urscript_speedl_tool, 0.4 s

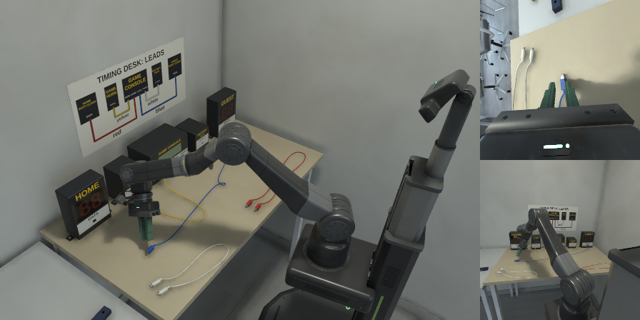R -271 1073 981, 13 82 -56, -78 43 45, 18. Base. Camera 1131, 3 60 80, 100 -4 0

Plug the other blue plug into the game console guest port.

speedl(in_tool([-0.033, 0.035, 0.067, 0.02, -0.02, -0.02]), a=5)
rq_move(213)
set_base([0.000, 0.000, 0.000])
